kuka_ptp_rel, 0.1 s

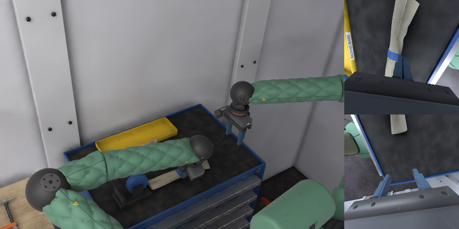R joints 144 52 -124 122 -58 84 149, 591 -238 119, 0 0 -100, 100 1 0, 60. L joints 118 32 -98 130 -88 83 8, 575 -1 44, 36 0 -93, -93 0 -36, 1. Torso joints 498. Base. Camera -259 606 1148, 66 -42 -62, -51 -86 4

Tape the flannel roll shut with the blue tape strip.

R: GRIP(59.0)
L: PTP_REL {A1 -1.02, A2 0.03, A3 0.60, A4 -2.12, A5 3.83, A6 0.58, A7 -2.40}
L: GRIP(16.4)
